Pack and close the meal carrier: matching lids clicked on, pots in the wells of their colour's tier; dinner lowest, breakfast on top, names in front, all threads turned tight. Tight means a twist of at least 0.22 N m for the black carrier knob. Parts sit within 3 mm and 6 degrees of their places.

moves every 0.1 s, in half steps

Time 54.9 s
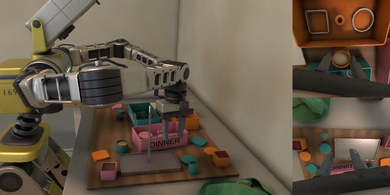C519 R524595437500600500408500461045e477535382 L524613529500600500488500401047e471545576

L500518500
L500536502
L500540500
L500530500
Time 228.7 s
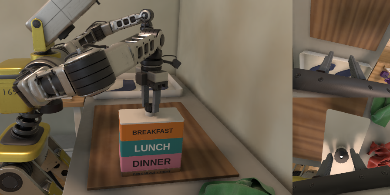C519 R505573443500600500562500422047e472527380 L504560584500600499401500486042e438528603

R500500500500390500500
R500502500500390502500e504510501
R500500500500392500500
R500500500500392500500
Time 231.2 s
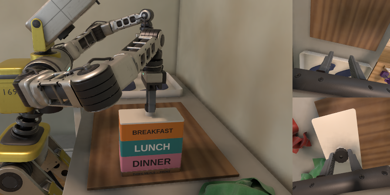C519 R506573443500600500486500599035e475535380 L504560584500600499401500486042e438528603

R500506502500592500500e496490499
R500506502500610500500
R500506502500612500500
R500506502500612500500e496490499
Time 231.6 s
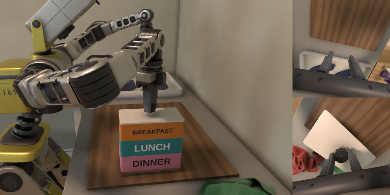C519 R505573443500600500555500583035e475533380 L504560584500600500401500486042e438528603

R500506502500612500500
R500506502500612500500
R502506502500612500500e496488501
R502506502500612500500
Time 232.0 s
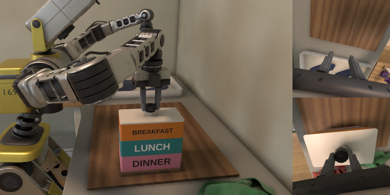C519 R505573443500600500599500517035e473531380 L504560584500600500401500486042e438528603

R502506502500614500500
R502506502500614500500e496488501
R502506502500612500500
R502506502500612500500
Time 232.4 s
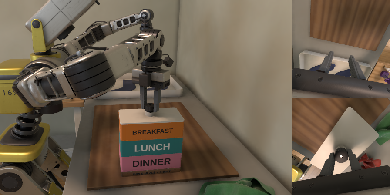C519 R505573443500600500580500440035e472528380 L504560584500600500401500486042e438528602

R504506502500614500500
R502506502500614500500e496486501
R500506500500614500500
R500506502500616500500
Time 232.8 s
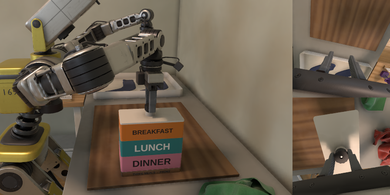C519 R505573443500600500513500401034e472526380 L504560584500600500401500486042e438528603

R500506502500610500500e494486501
R500506502500572500500
R500504502500530500500
hold
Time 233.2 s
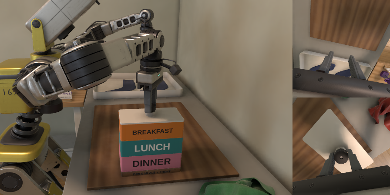C519 R506573443500600500463500407035e471524380 L504560584500600500401500486042e438528603

hold
R500502502500504500517
hold
hold
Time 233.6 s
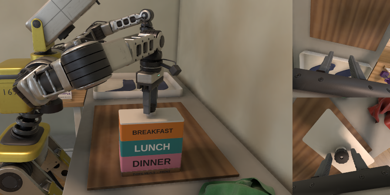C519 R505574443500600500461500408052e471524380 L504560584500600499401500486042e438528603

hold
R500496500
R500476500
R500452500
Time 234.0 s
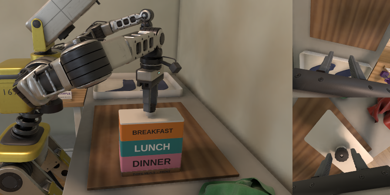C519 R506570443500600500461500408052e471523381 L504560584500600499401500486042e438528603

R500430500
R500420500
R500428500
R500446500
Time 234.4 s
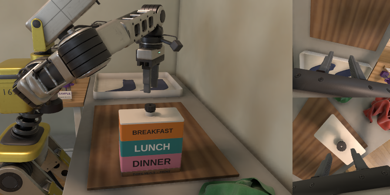C519 R505555443500600500461500408052e470518383 L504560584500600500401500486042e438528603

R500470500
hold
hold
hold
hold
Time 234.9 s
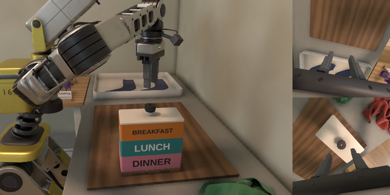C519 R505552443500600500461500408052e469516384 L504560584500600499401500486042e438528603

R499504492502492498500
R496508485507484495500
R491510477509478491500
R489512472511474489460
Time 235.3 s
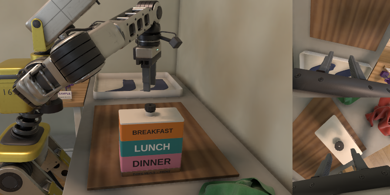C519 R504554440505600505473506404052e467520379 L504560584500600499401500486042e438528603

R487512472511472489460e463528455
R487512472511472489460
R487512472513472490481
R487512472513470492500
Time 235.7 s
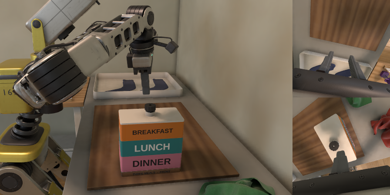C519 R502557434510598516495517402000e459527370 L504560584500600499401500486042e438528603

R485512472513470494500
R485512474515470494500
R485512474515470494500
R485512472515470494500
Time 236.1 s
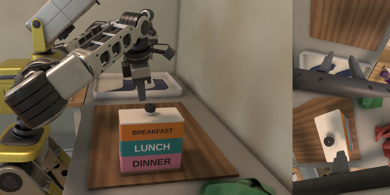C519 R498559428510595529518527405000e451536363 L504560584500600499401500486042e438528603

R485512472515470496500
R485512472517470496500
R483512474516470498500
R483512474514468498500
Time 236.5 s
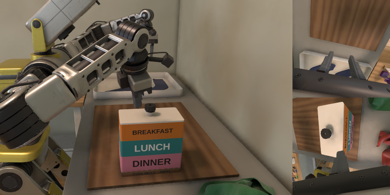C519 R495562422504591542539537416000e444543358 L504560584500600499401500486042e438528603

R483522476514468498500
R483532478516468500500
R484552480516468500500
R488570484516470500500
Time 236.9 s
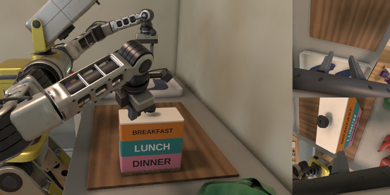C519 R492571417494585552557546432000e437549356 L504560584500600499401500486042e438528603

R489588491514472502500
R492598497512474502500
R494604501510476501500
R496604503508480501500
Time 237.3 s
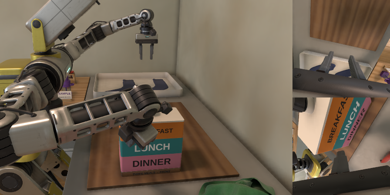C519 R490592417482580557568552448000e434552355 L504560584500600499401500486042e438528603

R497602506508482501500
R497598508508484501500
R497590510504490501500
R497580512502494500500
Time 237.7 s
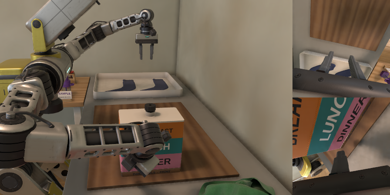C519 R489612419475577558572555457000e439552356 L504560584500600500401500486042e438528603

R498568514
R498554514e524498505
R499530508e514496502
Re504498499
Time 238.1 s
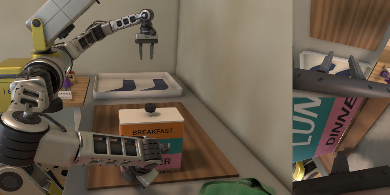C519 R489622421475577559572555458000e443552358 L504560584500600500401500486042e438528603

R500500500
hold
R500494498
R503472490
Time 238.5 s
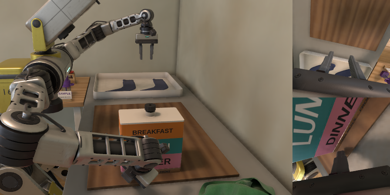C519 R489621421475577558572555458000e443552358 L504560584500600499401500486042e438528603

R507448479500502500500
R514426468500508500500
R525416459500516500540
R536420458500524500540
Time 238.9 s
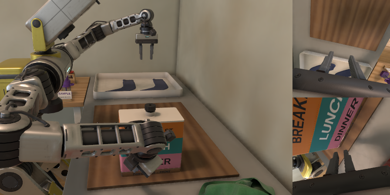C519 R493605413480577560568555452031e437552356 L504560584500600499401500486042e438528603

R541430461500530500540
R545436461500532500530
R545438459500532500500
R543438461500532500500
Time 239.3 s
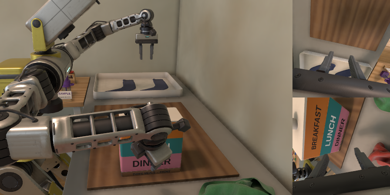C519 R503591405495577563555555437070e435552356 L504560584500600499401500486042e438528603

R541442463500530500500
R536452470500526500500
R527464477500518500500
R516480488500510500500
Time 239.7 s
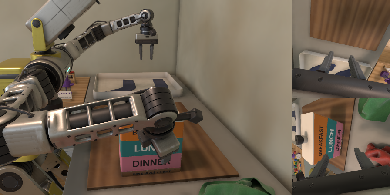C519 R509582399505577563544555429070e435551356 L504560584500600499401500486042e438528603

hold
R500500500
hold
hold
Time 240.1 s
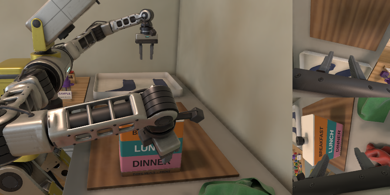C519 R510581399506577563543555429070e436551356 L504560584500600499401500486042e438528603

hold
hold
hold
hold
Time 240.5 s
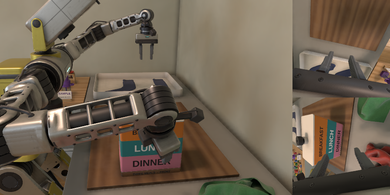C519 R510581399506577563543555429070e436551356 L504560584500600499401500486042e438528603

done
